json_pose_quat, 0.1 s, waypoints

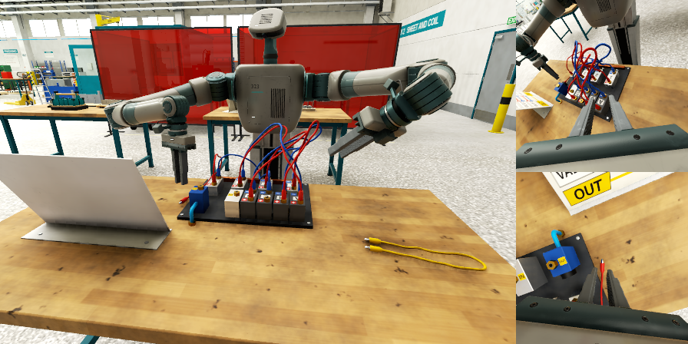R 487 -277 949, 8 0 -100, -48 -87 -4, 22. L 585 244 1105, -50 -56 -66, -53 80 -28, 34. Base. Camera 1347 117 1327, -93 -12 -36, -13 99 0
{"right": {"position": [0.487, -0.277, 0.949], "rotation": [0.010, -0.967, 0.250, -0.037], "gripper": 0.022}, "left": {"position": [0.585, 0.244, 1.105], "rotation": [0.340, 0.208, -0.886, 0.237], "gripper": 0.034}, "base": [0.000, 0.000, 0.000]}

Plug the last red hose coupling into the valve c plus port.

{"right": {"position": [0.490, -0.279, 0.925], "rotation": [-0.013, -0.973, 0.219, -0.066]}, "left": {"position": [0.584, 0.243, 1.105], "rotation": [0.339, 0.216, -0.885, 0.235]}}
